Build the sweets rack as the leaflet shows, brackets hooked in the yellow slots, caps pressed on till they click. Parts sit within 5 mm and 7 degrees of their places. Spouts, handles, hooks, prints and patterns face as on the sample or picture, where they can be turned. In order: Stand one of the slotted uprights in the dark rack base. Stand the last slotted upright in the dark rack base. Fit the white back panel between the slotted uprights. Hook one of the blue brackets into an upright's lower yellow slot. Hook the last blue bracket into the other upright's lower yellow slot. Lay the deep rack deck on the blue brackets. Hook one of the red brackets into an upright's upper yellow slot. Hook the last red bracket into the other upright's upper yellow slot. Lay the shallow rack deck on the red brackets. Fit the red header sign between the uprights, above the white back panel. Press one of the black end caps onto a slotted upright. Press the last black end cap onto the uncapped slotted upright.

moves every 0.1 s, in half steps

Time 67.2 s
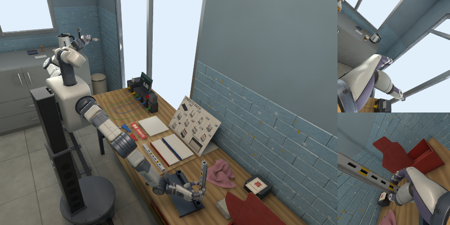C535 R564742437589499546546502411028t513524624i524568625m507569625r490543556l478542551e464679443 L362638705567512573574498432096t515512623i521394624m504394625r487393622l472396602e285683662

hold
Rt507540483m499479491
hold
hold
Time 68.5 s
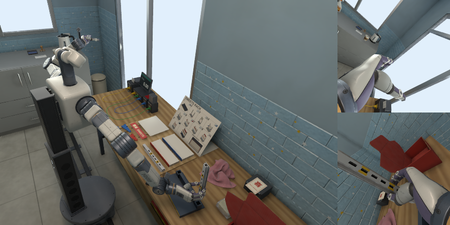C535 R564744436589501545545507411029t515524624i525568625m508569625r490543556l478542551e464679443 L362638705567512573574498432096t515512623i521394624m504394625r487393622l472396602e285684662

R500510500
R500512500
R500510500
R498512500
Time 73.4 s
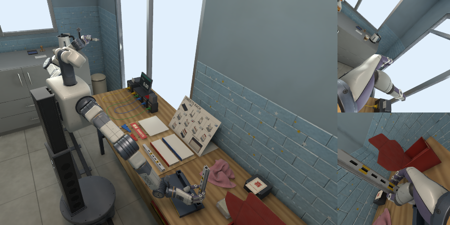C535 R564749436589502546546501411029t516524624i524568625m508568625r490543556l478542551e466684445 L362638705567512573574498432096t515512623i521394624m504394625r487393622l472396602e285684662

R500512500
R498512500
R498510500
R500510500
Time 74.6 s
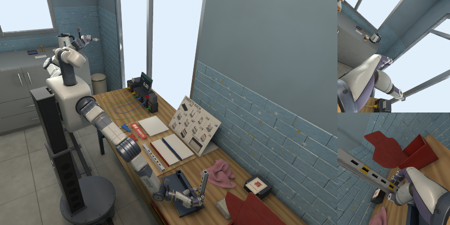C535 R564756436589502546546501411029t516524624i524568625m504568625r490543556l478542551e468690447 L362638705567513573574498432096t515512623i521394624m504394625r487393622l472396602e285684662

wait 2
R498498500t503525492i498487496m501487495
Rt500504499i500498499m500498499
Rt500498500i500502500m500502500
Rt501497500i500504500m499504500
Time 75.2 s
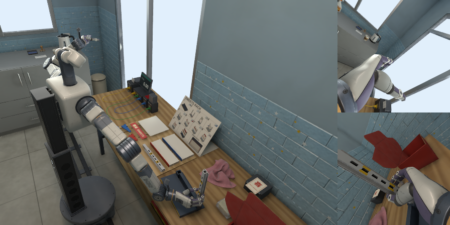C535 R564756436589502546546501411032t514521624i524569625m505569625r490543556l478542551e468690447 L362638705567512573574498432096t515512623i521394624m504394625r487393622l472396602e285684662

Rt501492499i500508500m500507500r500499501l500499501
Rt500494500i500509501m501507500r500500503
Rt500498500i500503500m501503500r500499504l500499504
Ri500499500m501500500r500498507l501497505
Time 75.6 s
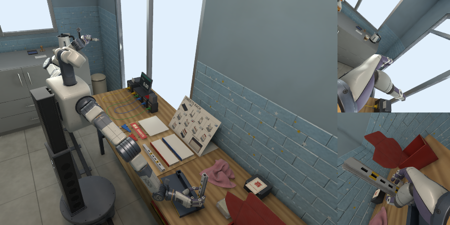C535 R564756436589502546546501411046t515515624i524578625m505577625r490542559l478541553e468690447 L362638705567512573574498432096t515512623i521394624m504394625r487393622l472396602e285684662

Rt500502500i500498500m501499500l501498505
Rr500499504l501499504
R491500496
R472500483r500500502l500500502
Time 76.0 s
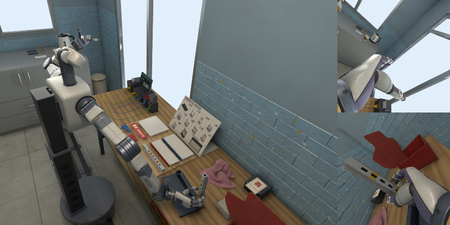C535 R563756436589502546546501411043t515517624i524576625m506576625r490540565l479539558e468690447 L362638705567512573574498432096t515512623i521394624m504394625r487393622l472396602e285684662

R446500479502504500500
R421504486506510501500
R409508503513516501500t500501500
R409512525519524502500
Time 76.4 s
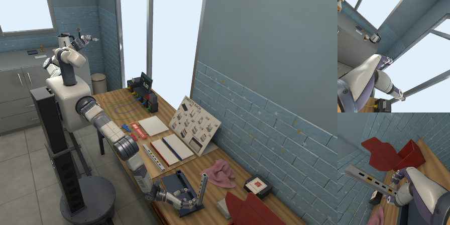C535 R549757433592501540540505408043t515517624i524576625m506576625r490540566l479539559e466684444 L362638705567512573574498432096t515512623i521394624m504394625r487393622l472396602e285684662

R419514542523530503500
R425516551524532505500
R431516551522532508500
R433514553521532510500
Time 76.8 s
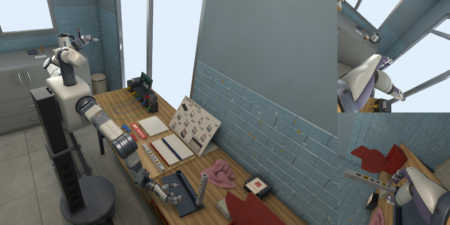C535 R534760441598500519519521404042t515518624i524576625m506576625r490540566l479539559e465681443 L362638705567513573574498432096t515512623i521394624m504394625r487393622l472396602e285683662

R439510552517532513500
R442508553518532517500
R448508552516532517500
R450508552514530519500
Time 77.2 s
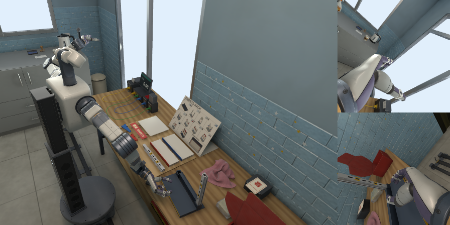C535 R522762451600510497494533406042t515518624i524576625m506576625r490540566l479539559e465680443 L362638705567512573574498432096t515512623i521394624m504394625r487393622l472396602e285683662

R454508553515530521500
R456506552515530523500
R460506553514528526500
R461504555512526528500
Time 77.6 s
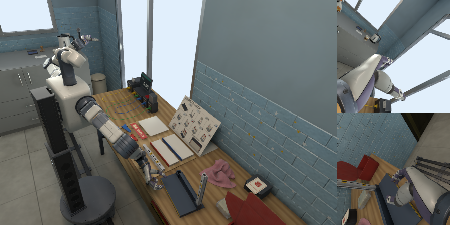C535 R512764461594527479469539413042t515518624i524576625m506576625r490540566l479539559e466682445 L362638705567512573574498432096t515512623i521394624m504394625r487393622l472396602e285683662

R465504555512524528500
R466502552514522530500
R470502553514520530500
R471502555513520532500
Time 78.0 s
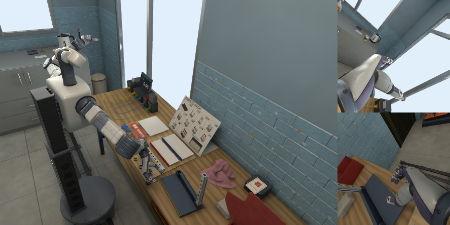C535 R505765471582548469448539424042t515518624i524576625m506576625r490540566l479539559e468685447 L362638705567512573574498432096t515512623i521394624m504394625r487393622l472396602e285683662

R473504557513518532500
R476504558513518534500
R477502558513516534500
R480500559515514534500e519514523
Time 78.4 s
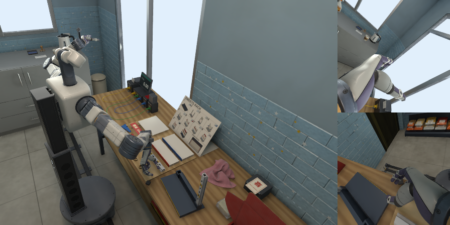C535 R499767483564568465431531434042t515518624i524576625m506576625r490540566l479539559e471689451 L362638705567512573574498432096t515512623i521394624m504394625r487393622l472396602e285683662

R480500561518512535500e520512526
R485502564518510535500e520516528
R485502566518508535500e521520532
R488502570518506535500
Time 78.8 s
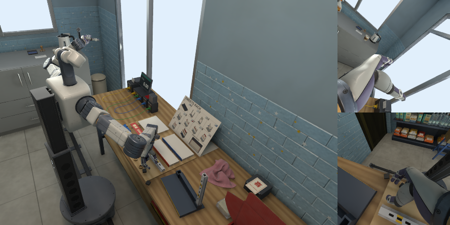C535 R495767496543585470420520443042t515518624i524576625m506576625r490540566l479539559e475692456 L362638705567512573574498432096t515512623i521394624m504394625r487393622l472396602e286684662

R491500573520504535500
R494500577521502532500
R499500582521502532500
R502500587523500532500
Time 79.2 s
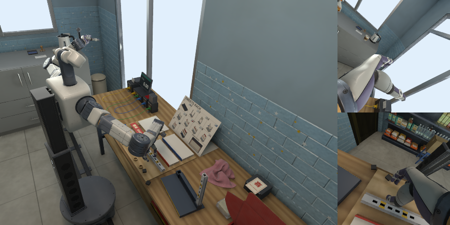C535 R492768512521596482416509447042t515518624i524576625m506576625r490540566l479539559e480697464 L362638705567512573574498432096t515512623i521394624m504394625r487393622l472396602e285684662

R505502591523496532500
R506506585522496528500
R505518571519496523500
R502532540511498512500
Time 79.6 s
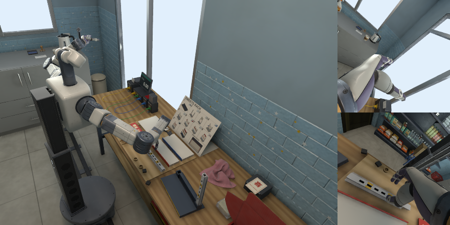C535 R493769529502600498416500446042t515518624i524576625m506576625r490540566l479539559e484703475 L362638705567513573574498432096t515512623i521394624m504394625r487393622l472396602e285684662

R501536516505498505500
R500524502
hold
hold
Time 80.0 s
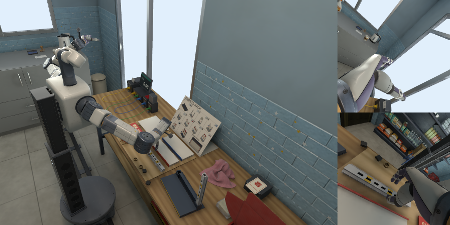C535 R493774532499600500417499445042t515518624i524576625m506576625r490540566l479539559e484706477 L362638705567512573574498432096t515512623i521394624m504394625r487393622l472396602e285684662

hold
hold
hold
R502500500
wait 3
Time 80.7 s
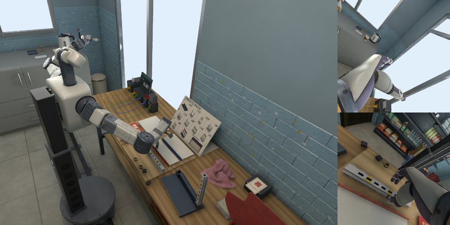C535 R493774531499600500416499445042t515518624i524576625m506576625r490540566l479539559e484706477 L362638705567512573574498432096t515512623i521394624m504394625r487393622l472396602e285684662

R500524500
R500548500
R500558500
R502550500
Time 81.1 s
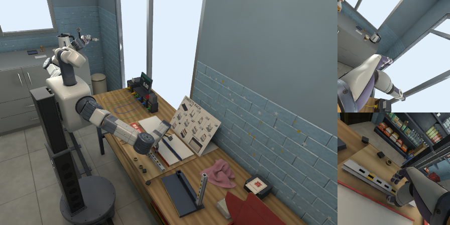C535 R493782532499600500416499445042t515518624i524576625m506576625r490540566l479539559e484709479 L362638705567512573574498432096t515512623i521394624m504394625r487393622l472396602e285684662

R500530498e501502506
Re502496502
R500504500
R500504500
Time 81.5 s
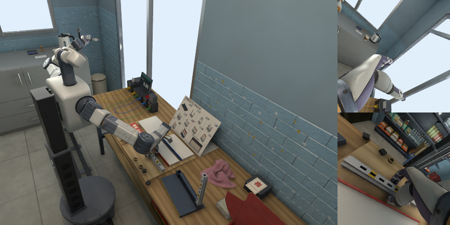C535 R493785531500600500416500445042t516518624i524575625m506576625r490540566l479539559e484709480 L362638705567512573574498432096t515512623i521394624m504394625r487393622l472396602e285683662

Rt499500501
Rt499504500i500495500m500495500
hold
Rt499505500i500495500m500495500
Ri500495500m500495500
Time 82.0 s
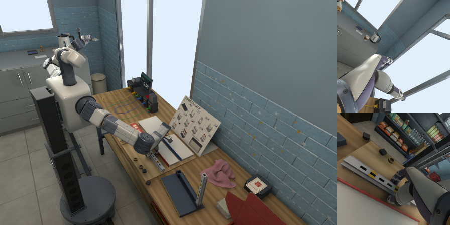C535 R493785532500600500416500445037t515519624i524571625m506571625r490540566l479539559e484709480 L362638705567512573574498432096t515512623i521394624m504394625r487393622l472396602e285683662

Rt500505500i500495500m500495500
Rt500506500i500494500m500498500
Rt500509499i499496499m500497499
Rt502525494i498489497m500490496r500500498l500501498
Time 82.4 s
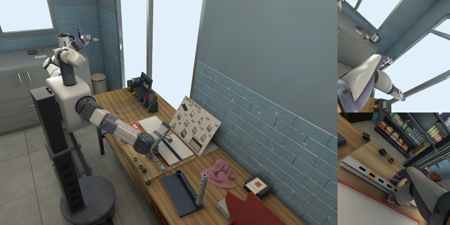C535 R493785532500600500416500445032t515520625i524567626m506568625r490540566l479539559e484709480 L362638705567512573574498432096t515512623i521394624m504394625r487393622l472396602e285683662

Rt503539485i497482493m499483492r500500497l501500497
Rt504543483i498481493m499481492l501501497
Rt504543482i498479492m499480491r500500497l501501498
Ri498479493m499480492r500500497l500500498
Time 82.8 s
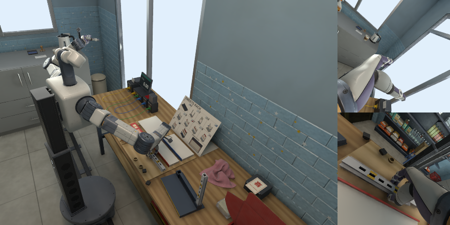C535 R493785532500600500416500445029t515522624i524566625m507567625r490540562l479540556e484709480 L362638705567512573574498432096t515512623i521394624m504394625r487393622l472396602e285683662

Rl500500498
Rr500500497l500500498
hold
R498500498r500501497l500501498
R498478498
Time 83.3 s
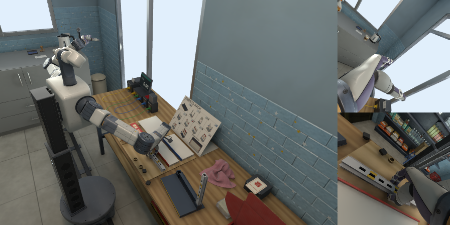C535 R493785532500600500416500445029t515523624i525567625m506567625r491541559l479540553e484709480 L362638705567512573574498432096t515512623i521394624m504394625r487393622l472396602e285683662

R500450498500500500500
R507418492501498494500r499501498l500501499
R511406483499494488500
R520426467501488477500
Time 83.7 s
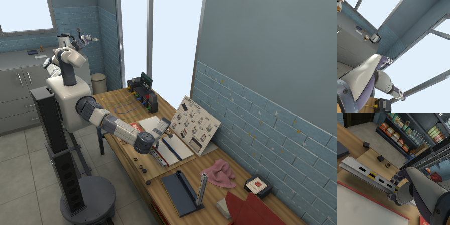C535 R494772530504600500418503444029t515523624i525567625m506567625r490542556l478542551e484703475 L362638705567512573574498432096t515512623i521394624m504394625r487393622l472396602e285683661

R527456455502484469500
R530478451501482465500
R531482453498482464500
R530484457496482464500
